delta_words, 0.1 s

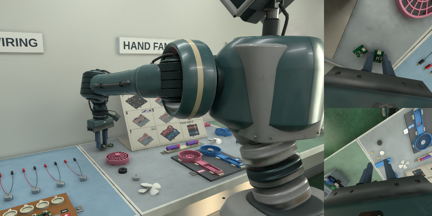R 469 186 1061, 0 100 0, -95 0 -31, 32. L -264 392 1052, 0 100 0, -60 0 -80, 24. Base. Camera 417, 0 21 98, 100 -1 0

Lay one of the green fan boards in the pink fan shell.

R right 0 L right 26 up 26 near 19 cw 1 close 4 B500500500
